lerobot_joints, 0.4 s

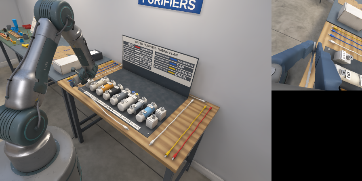R joints -42 39 117 85 46 32, 306 492 109, -32 68 -66, 90 44 2, 11. Torso joints 186. Base. Camera 146 -522 727, 45 68 -57, 85 -53 4
{"j1.pos": -42.4, "j2.pos": 39.0, "j3.pos": 116.6, "j4.pos": 84.6, "j5.pos": 45.9, "j6.pos": 31.7, "grip.pos": 12, "t1.pos": 186.4, "forward.pos": 0.0, "left.pos": 0.0, "turn_left.pos": 0.0}

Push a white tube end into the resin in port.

{"j1.pos": -43.6, "j2.pos": 32.5, "j3.pos": 107.3, "j4.pos": 42.4, "j5.pos": 46.4, "j6.pos": 72.3, "grip.pos": 0, "t1.pos": 186.4, "forward.pos": 0.0, "left.pos": 0.0, "turn_left.pos": 0.0}
